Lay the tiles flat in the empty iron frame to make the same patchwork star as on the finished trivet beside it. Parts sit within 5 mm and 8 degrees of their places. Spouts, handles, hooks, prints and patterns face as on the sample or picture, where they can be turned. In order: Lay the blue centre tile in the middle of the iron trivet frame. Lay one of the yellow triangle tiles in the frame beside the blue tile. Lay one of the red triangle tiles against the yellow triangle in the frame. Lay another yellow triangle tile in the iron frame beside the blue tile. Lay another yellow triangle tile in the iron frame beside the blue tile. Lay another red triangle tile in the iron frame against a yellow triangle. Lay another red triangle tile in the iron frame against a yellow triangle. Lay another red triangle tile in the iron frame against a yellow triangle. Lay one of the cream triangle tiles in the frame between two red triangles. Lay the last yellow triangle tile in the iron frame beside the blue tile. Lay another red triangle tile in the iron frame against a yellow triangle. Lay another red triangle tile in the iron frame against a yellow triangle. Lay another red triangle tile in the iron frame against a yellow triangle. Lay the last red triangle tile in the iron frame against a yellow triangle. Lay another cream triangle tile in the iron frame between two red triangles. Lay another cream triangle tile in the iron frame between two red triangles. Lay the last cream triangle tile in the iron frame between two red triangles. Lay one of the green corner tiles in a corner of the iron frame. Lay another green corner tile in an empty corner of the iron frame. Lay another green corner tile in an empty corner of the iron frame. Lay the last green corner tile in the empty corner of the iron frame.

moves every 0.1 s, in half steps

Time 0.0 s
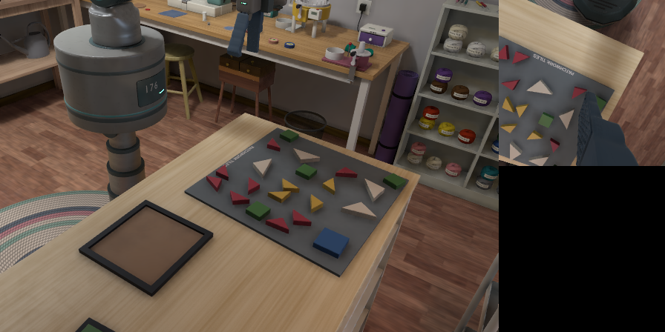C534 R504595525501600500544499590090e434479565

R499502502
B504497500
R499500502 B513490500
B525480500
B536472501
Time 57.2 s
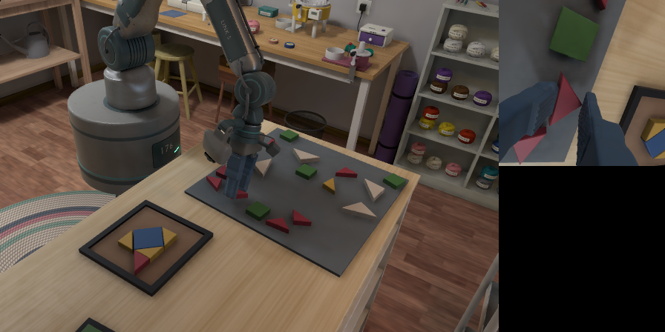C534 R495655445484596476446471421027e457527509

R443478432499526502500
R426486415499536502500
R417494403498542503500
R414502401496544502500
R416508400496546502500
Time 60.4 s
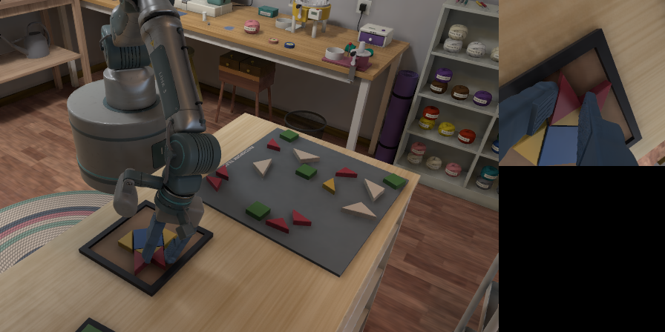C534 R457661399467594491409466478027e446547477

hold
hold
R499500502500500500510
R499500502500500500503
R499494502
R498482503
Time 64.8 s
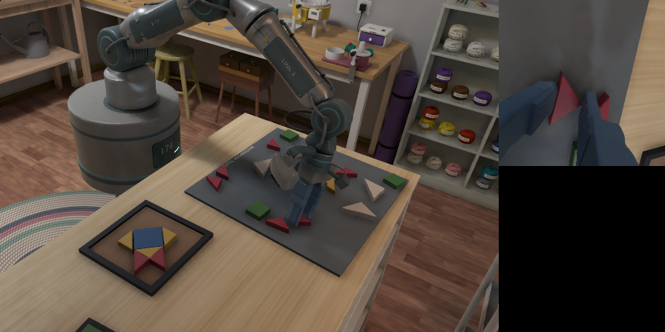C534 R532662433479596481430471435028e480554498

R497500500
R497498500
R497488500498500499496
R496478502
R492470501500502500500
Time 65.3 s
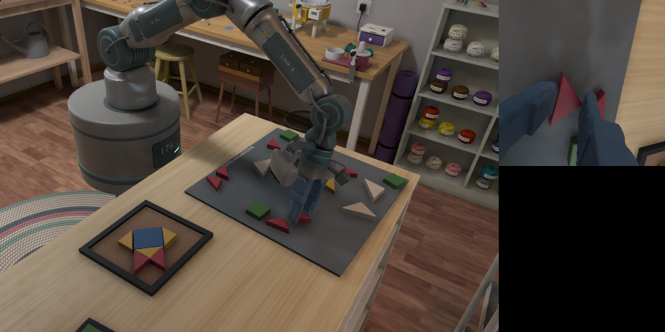C534 R532659433479596480430471435027e480553499

R480468498500506500500
R454470489500520500500
R421476483500536500500
R390482475502558501500
R371488471500576503500
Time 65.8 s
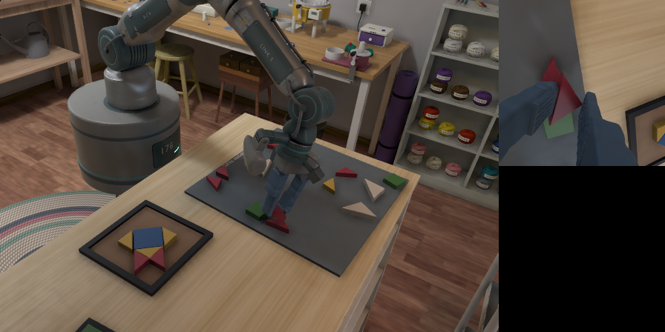C534 R514652428474596488412471461027e472546496

R363496468500586503500
R361500467500588503500
R360500468500586503500
R360500468500586503500
R362504470500586503500
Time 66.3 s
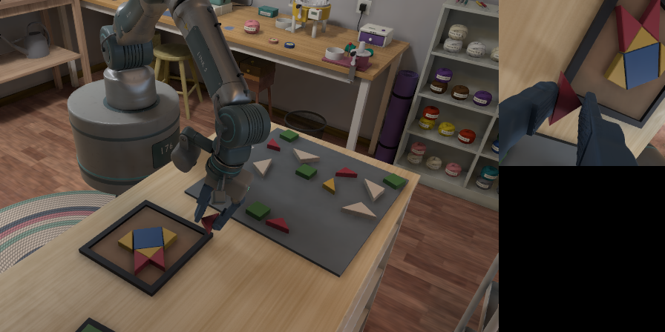C534 R477652419473595512411470535027e455544485

R362508470500586503500
R363510471500586503500
R366512470502586501500
R383512475502580501500
R406512479502570501500
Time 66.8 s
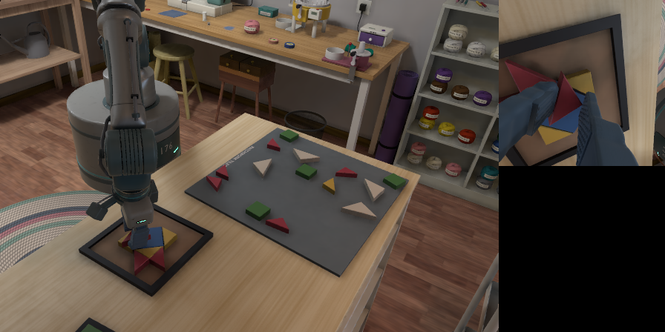C534 R444655411488595530461468586027e433547473

R441508490500548503500
R469504495499526502500
hold
hold
R498500503500500500500
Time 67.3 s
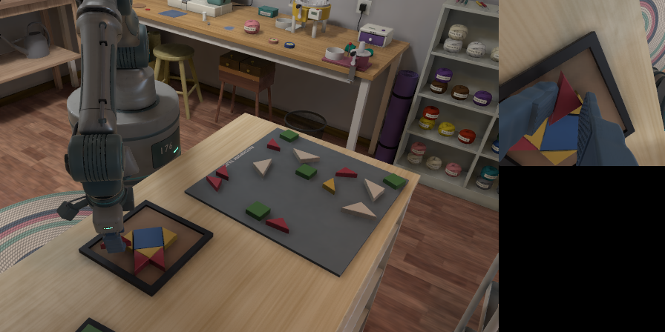C534 R438655409493595532477468592027e427548471

hold
R499502502
R500510503
R502520504502500501500
R499524504
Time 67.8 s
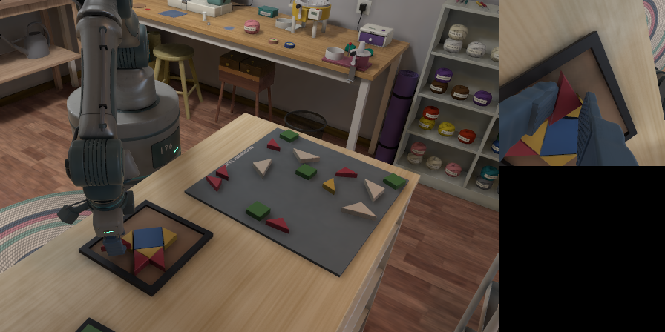C534 R438657409493594532477467592027e428549470

R499522504
R499514504
R500506507
R501504506
R499506504
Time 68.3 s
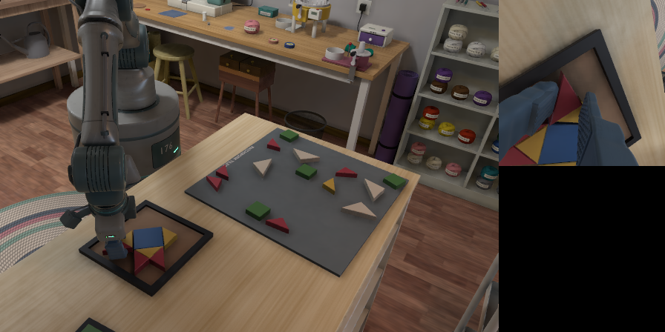C534 R438661410493594533477467591027e428550469

R499506502
R499506502
hold
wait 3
R499502504501500498510
R499502504501500498503
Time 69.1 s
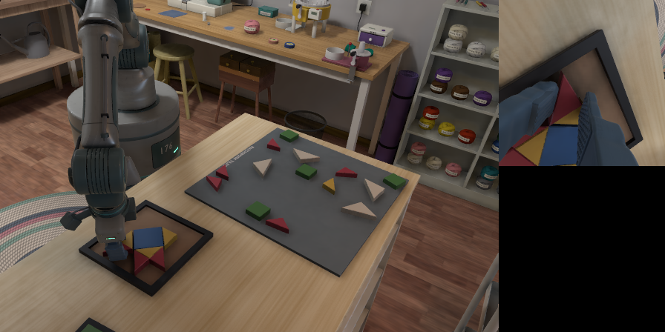C534 R438661410493594533477467591027e428551469

R499496502
R499484502
R501472506499498502500
R505466514
R518466530500490500507
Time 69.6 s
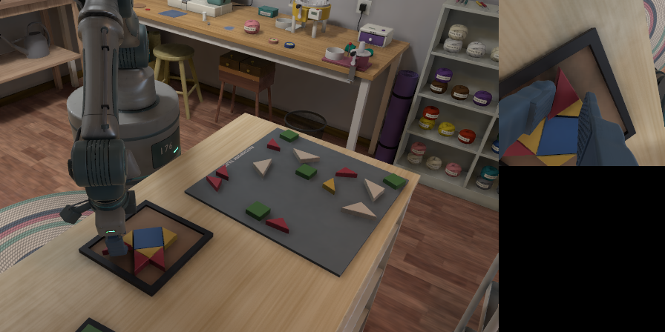C534 R439657411492594533476466591030e428548471

R536468553500476500500
R555474581498458499500
R571482603498440499500
R578490615498430499500
R581498617498426499500
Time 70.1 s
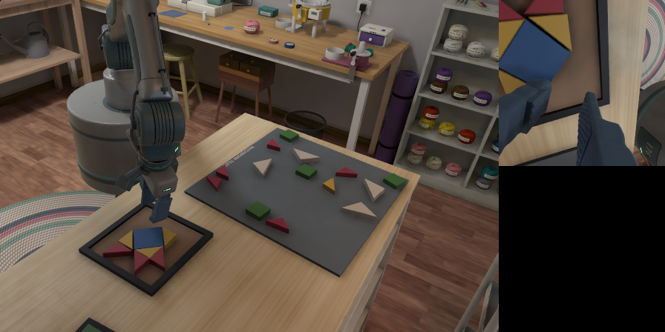C534 R454651432481595526441468574034e438533487

R580502619498424499500
R581506617500424497500
R581508617500426497500
R581514617501426496500
R575516608502428497500
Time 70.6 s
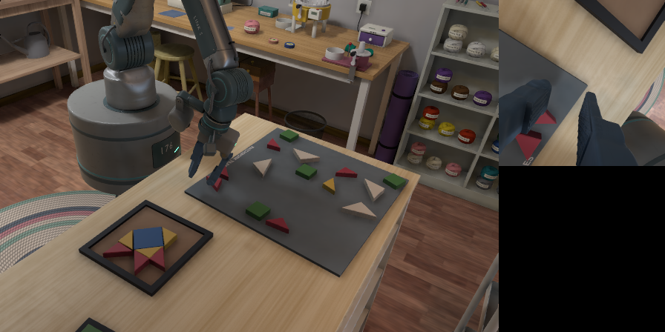C534 R475652463470595506407470520034e450523509

R562516592502434497500
R547512565501448496500
R526508539500468497500
R511504515501486498500
hold
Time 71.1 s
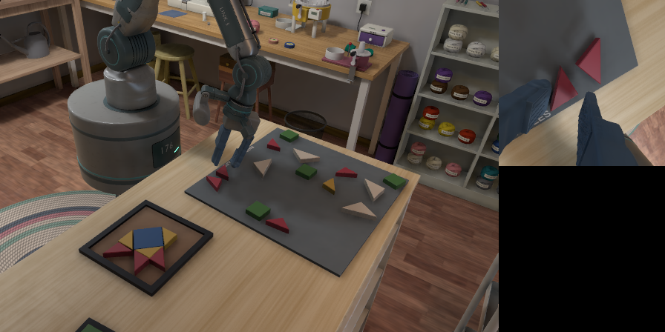C534 R486655479472596494406471481034e455521520

hold
R497502500
hold
R497508500
R494520498
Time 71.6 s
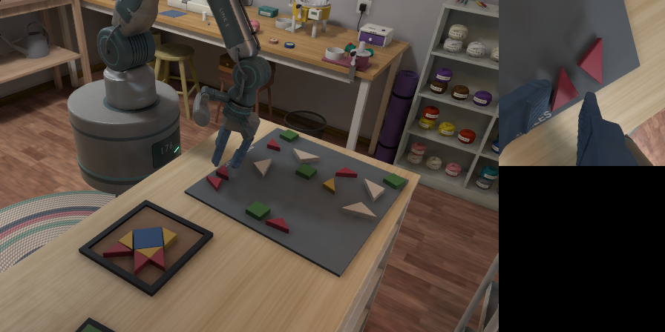C534 R486655478472596494406471481034e455521519

R491528499
R491530499
R492524501
R494516501
R497508500
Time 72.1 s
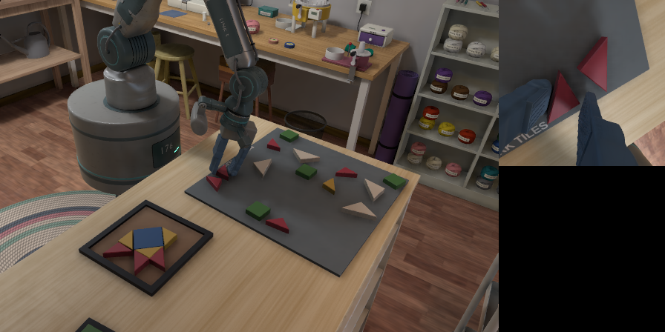C534 R484662478472596495406471481034e458523517

hold
hold
hold
R499502502500500500490
hold
hold
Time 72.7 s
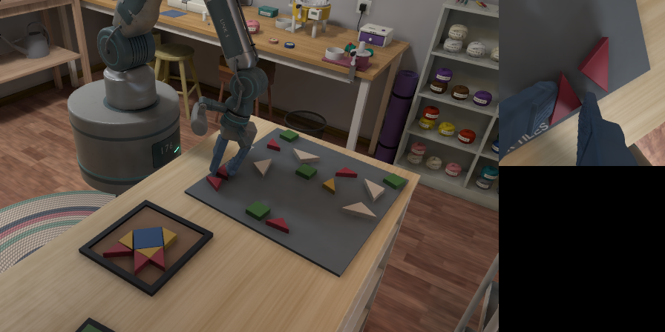C534 R484662478472596495406471481028e458524516

hold
R497496500
R497484500500500500496
R497474498
R497468490
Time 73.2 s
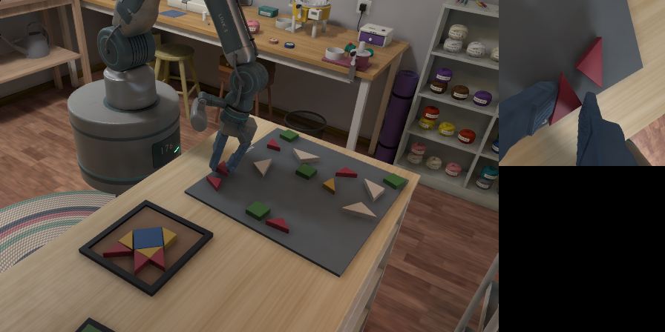C534 R484658478472596495406471481027e456522518

R491470471500512500500
R482472443500530500500
R476480414499552502500
R469486389500572503500
R466496377500586503500
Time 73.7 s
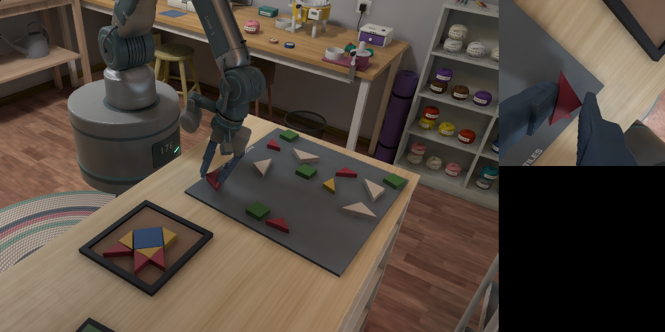C534 R479652457471595508407470522027e452525508

R463502373500592503500
R462508374500592503500
R464514375499592502500
R467516385499588502500
R471514403499580502500
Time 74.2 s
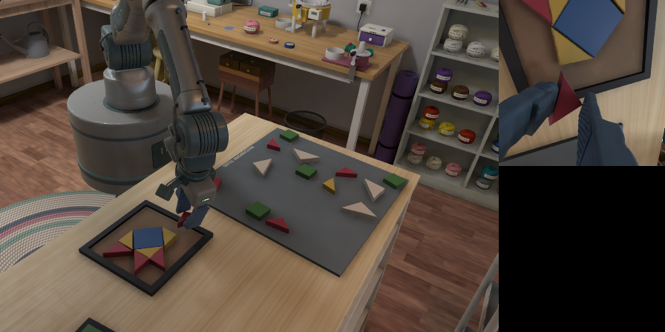C534 R470654424485594529454467583027e446542482

R480510432500564500500
R490506463498540499500
R496504485497518500500
hold
hold
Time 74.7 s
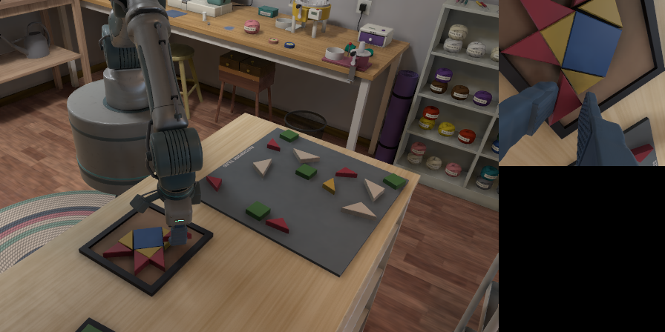C534 R468655417493595532477468592027e442549474

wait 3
R499500504
R501500506
hold
R500500503
hold
hold
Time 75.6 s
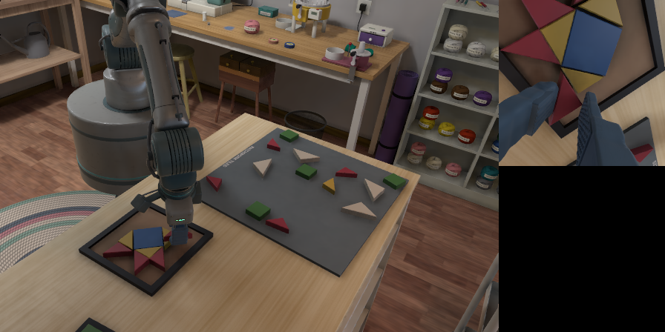C534 R468655417493595532477468592027e442549475

R499510502502500501500
R499518502503500502500
R499524502
R499520504
R498514506
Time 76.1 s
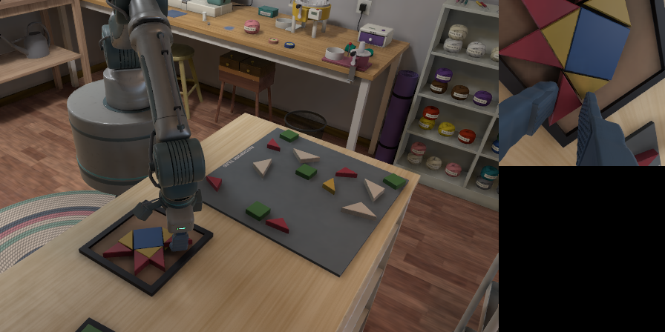C534 R468660417492594533477466591027e443552473

R497508508
R496506505
R498506503
R499506502
hold
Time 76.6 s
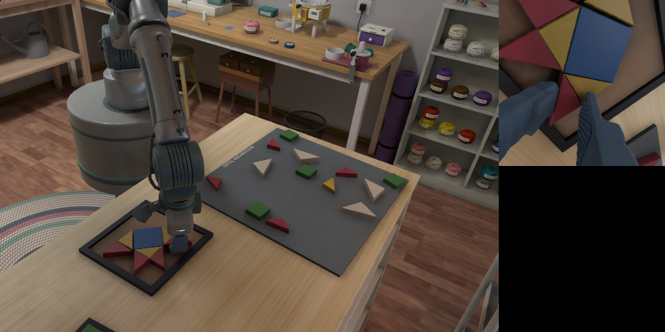C534 R468661417492594533477466591027e443552472

R499502502
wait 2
R499500504500500500510
R499500504500500500503
R499494502
R499482502
R501472506
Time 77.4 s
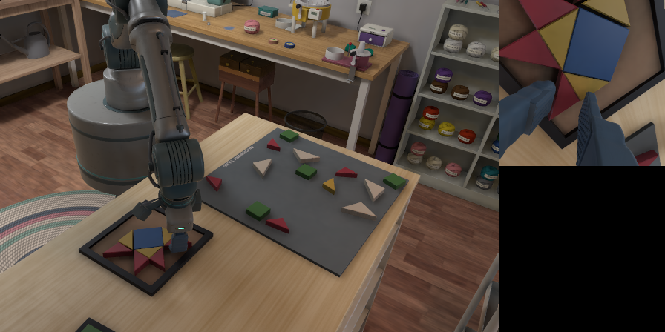C534 R468659417492594533477466591030e443552473

R506468512
R521468525500490500517
R542470548498472499500
R563476573498450499500
R582482591497432498500
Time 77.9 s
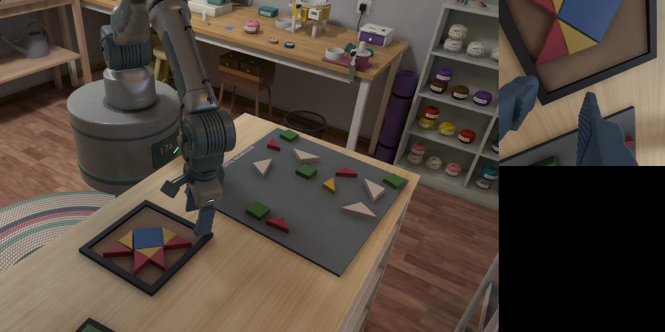C534 R478651429485594529454467583047e448544481

R591490600497418498500
R594496602495414496500
R594500602498414496500
R595500605499414494500
R595502605499414494500
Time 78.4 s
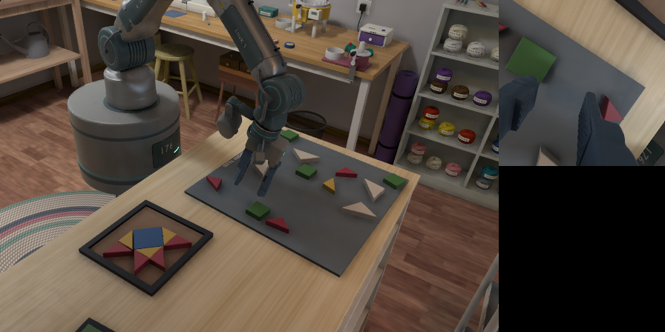C534 R504651456473596508408472526047e463535502

R596500603499414494500
R594502602502414494500
R594506602502414494500
R594510602502414494500
R594514602505414494500
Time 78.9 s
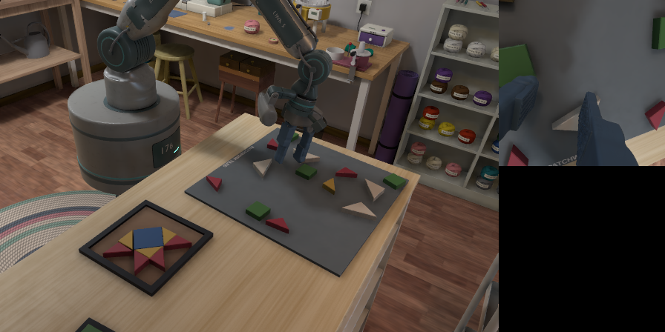C534 R529652483479597488416476452047e473531522

R585516594505418494500
R572516579504424495500
R552512555505440496500
R529508531504464498500
R509506511502484497500
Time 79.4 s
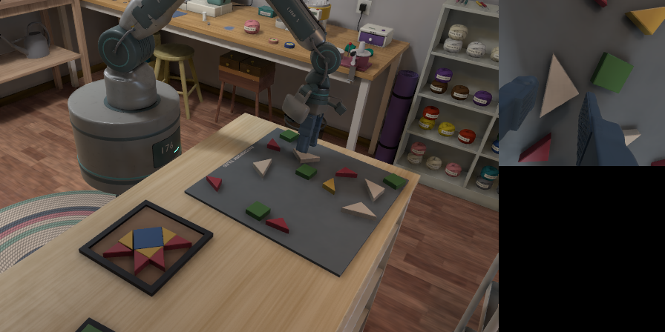C534 R544655499489598482452479415047e479532532

R500502503
R498500499501500498500
hold
hold
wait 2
R495502496
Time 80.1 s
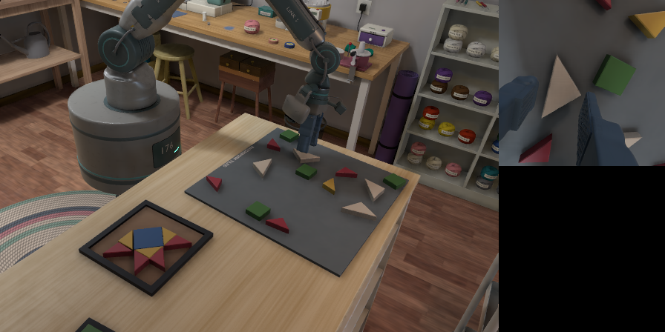C534 R544655499490598482452480415047e478532533

R494502495
hold
R497500498
hold
hold
R497510498
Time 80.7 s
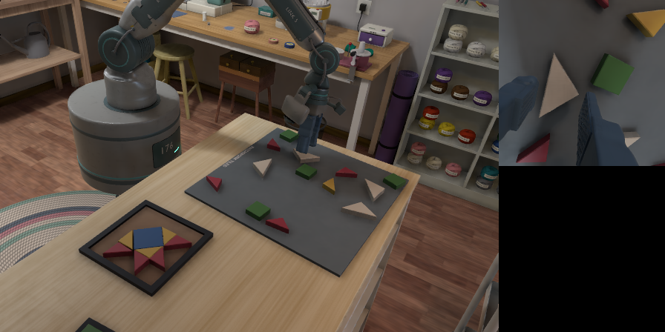C534 R543655499490598482452480415047e478532532

R497522498
R496530495
R496528495
R495522496
R496514499
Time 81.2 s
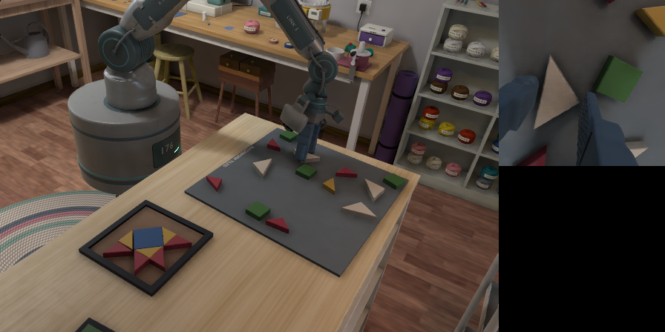C534 R543661498490598482452480415047e481535531

R498508499
hold
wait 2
R497500500500500500490
hold
hold
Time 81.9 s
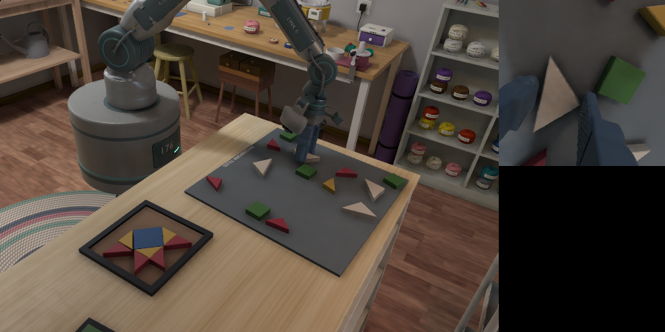C534 R543662498490598482452480415045e481535531

hold
R498496499
R497486498
R495476496500500500496
R492472494
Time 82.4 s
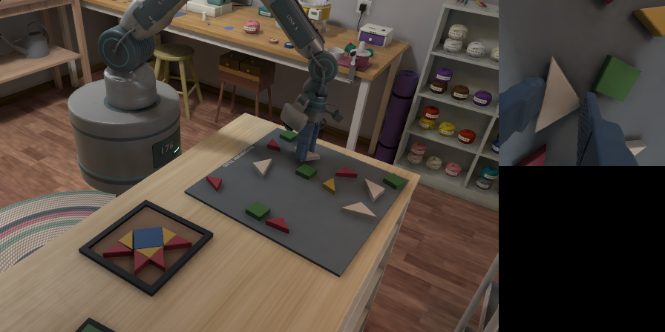C534 R543659498490598482452480415040e480534531

R482470484500504500500
R464472462500514500500
R443476439500524500500
R424484418500536500500
R412490407499546502500
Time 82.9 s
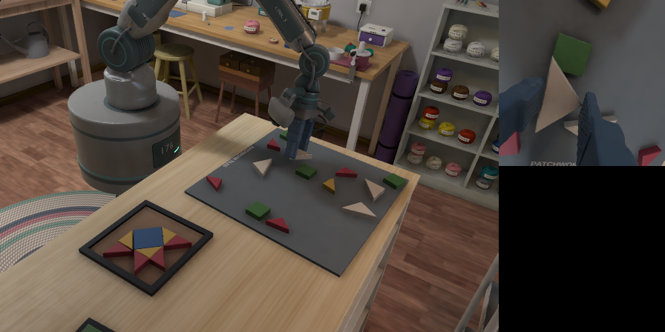C534 R532652486488598484439480424040e472529526

R408496402499552502500
R409500400499552502500
R408500399499552502500
R406502401498552503500
R408502402498550503500
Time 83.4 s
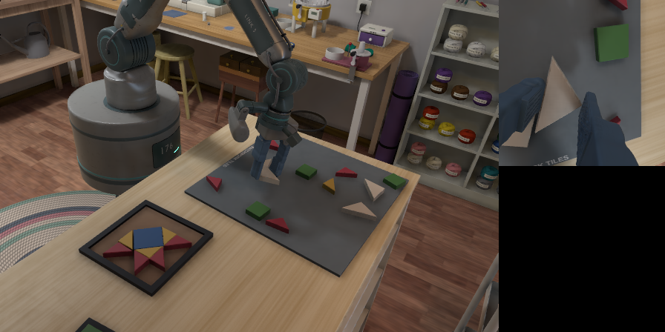C534 R509652459481598492411479460040e463529511

R408502402499550502500
R408500402499552502500
R408502402498552503500
R408504402498550503500
R410508403499550502500
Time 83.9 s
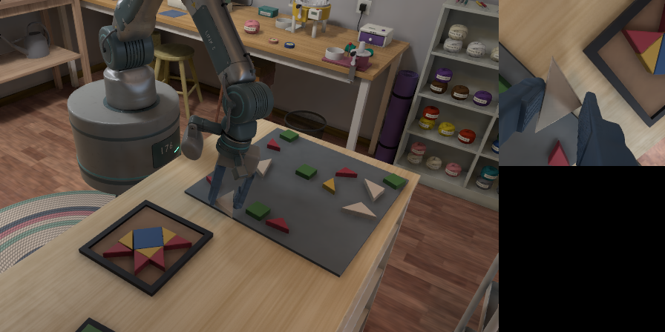C534 R485652433478597502403478504040e454534495

R410512403499552502500
R415514406499550502500
R427514420499546502500
R443510439499538502500
R466506465499526502500
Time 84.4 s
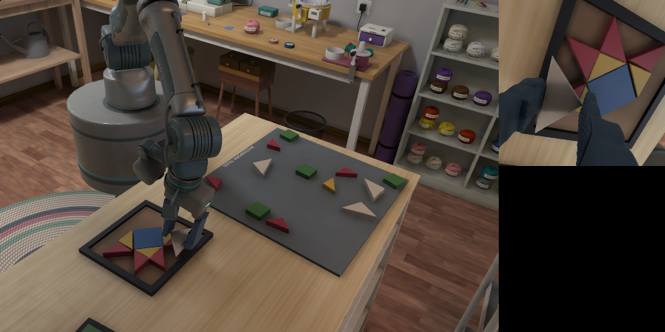C534 R464655410480597512414477545040e444545478

R483504486499514502500
hold
hold
hold
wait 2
R499500504
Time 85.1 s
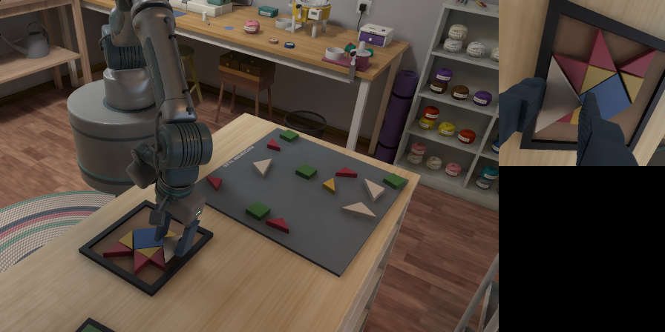C534 R462655408480597513417476550040e444547477

R501500506
hold
hold
hold
R498510503
R498518503
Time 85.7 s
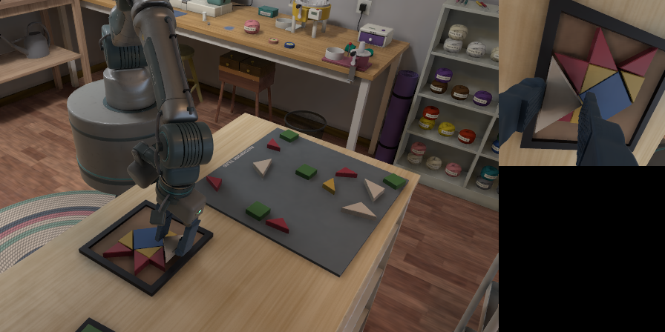C534 R463656408480597513417476550040e444547477

R499524502
R500520503
R499514504
R496508505
R498504503
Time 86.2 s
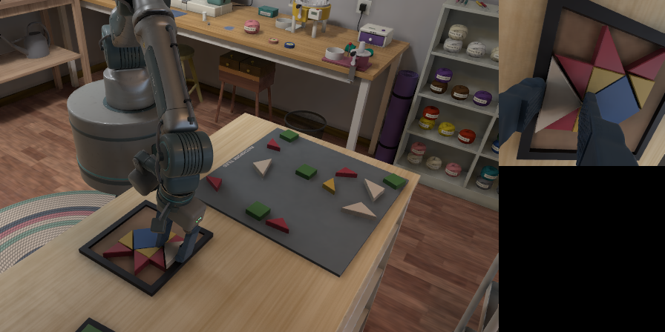C534 R462660408480597513417476550040e444548476

R499506502
hold
R499506502
hold
hold
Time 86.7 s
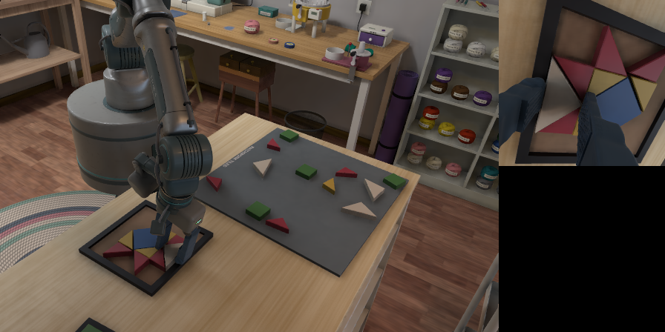C534 R462662408480597513417476550040e444549475

R499500504
hold
R500500503500500500510
R499500502500500500503
R499498502
R499490502
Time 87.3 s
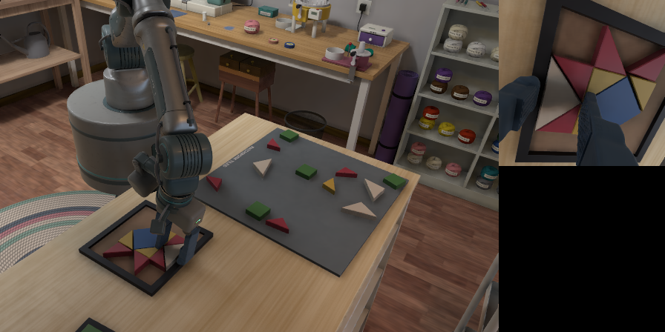C534 R462661408480597513417476550043e444549475

R500478503
R504468508
R513466512500504500490
R536468526500520500500
R560472540500538500500
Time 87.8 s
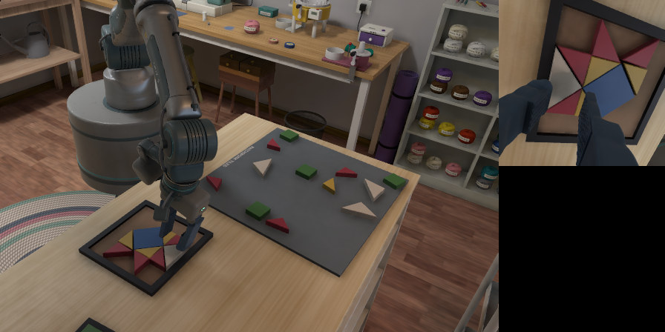C534 R466654411481597514420476555033e445545478

R585480556499558502500
R601488565500574503500
R609496571502584501500
R609500571501586498500
R609500571501586498500
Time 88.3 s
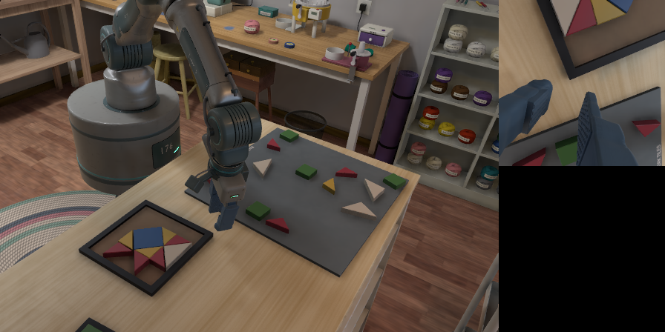C534 R489651425490597523463475589033e453544484

R611500572501588498500
R611502572501588498500
R611502572502586497500
R611500572502586497500
R611502572501588496500
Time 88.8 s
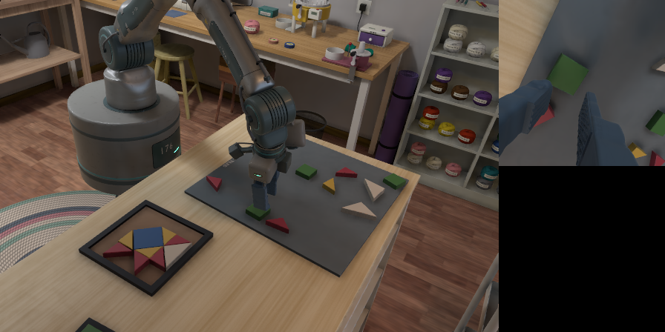C534 R521651445512596524544473586033e461540493

R612504571501588496500
R612506571501586496500
R610512569500586497500
R607514567498586496500
R593514559498582496500
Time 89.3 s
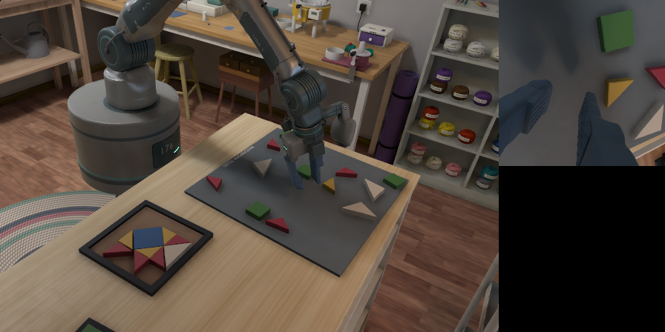C534 R550653463527596509591472529033e470537507

R575512549499572494500
R549510531498548496500
R524506515500526497500
R508502503500512497500
hold
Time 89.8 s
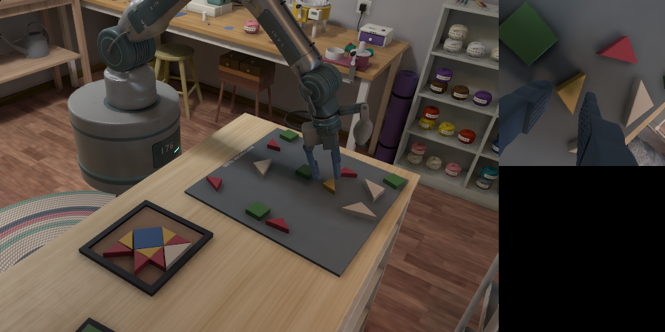C534 R562655471530595498595470492033e476538513

R497500500
hold
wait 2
R497502498
hold
hold
